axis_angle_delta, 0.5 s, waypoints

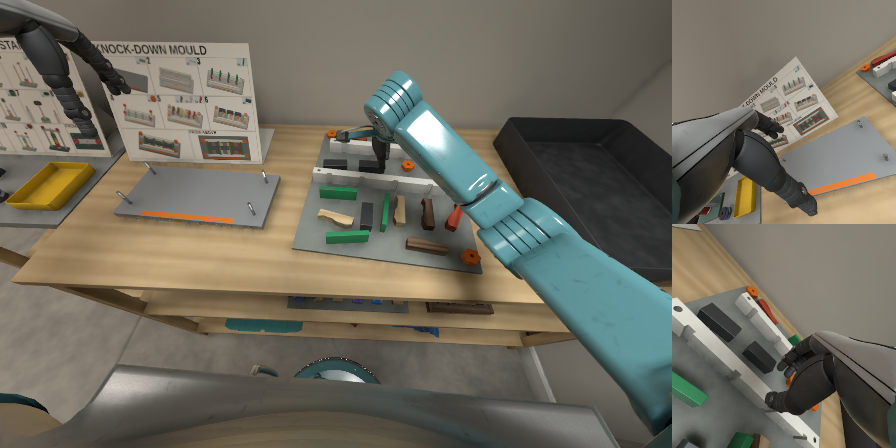R 622 -79 915, -1 -14 -99, 100 -8 0, 35, tips 15 22 124, 21 72 125, 4 72 125. L 466 364 1122, 0 0 -100, -97 -25 0, 96, tips 15 12 123, 21 -106 124, 4 -106 125. Base. Camera 163 5 1292, 57 4 -82, 7 -100 0

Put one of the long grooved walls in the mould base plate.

right position: -0.1 0.1 -5.7; rotation: -1.00 0.09 -0.02 6.1; gripper: 3.5; thumb: 0.0 0.0 0.0; index: 0.0 0.0 0.0; middle: 0.0 -0.1 0.0
left position: 0.0 0.0 0.0
